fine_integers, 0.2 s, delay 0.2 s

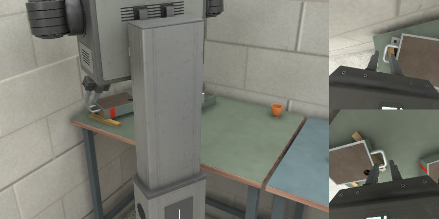R 548 -206 101, -1 0 -100, 8 -100 0, 30. L 518 52 99, 35 27 -90, 8 -96 -26, 30. Base. Camera -917 440 732, 80 -43 -43, -48 -88 -2
54832,-20568,10098,-31376,-1305,162,3039,51767,5220,9946,-28185,-407,-5321,2960,0,0,0

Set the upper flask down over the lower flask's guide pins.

54969,-20644,5153,-31400,-1309,-22,3039,52512,5766,5279,-28170,-535,-5288,2960,4,0,2
